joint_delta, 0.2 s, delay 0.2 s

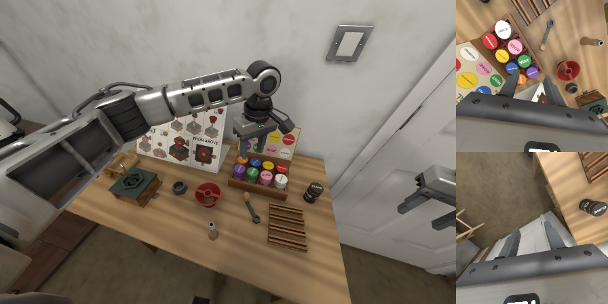R joints 107 89 -109 117 -91 88 -123, 340 -400 172, 0 0 -100, 48 88 0, 49. L joints 85 9 -79 79 83 -98 104, 469 -9 201, 1 0 -100, -58 81 -1, 49. Torso joints 437. Base. Head 9 43. Camera 122 12 515, 72 11 -68, 15 -99 0

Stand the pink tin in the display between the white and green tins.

L495583517579511480496500 B500500500 E501500
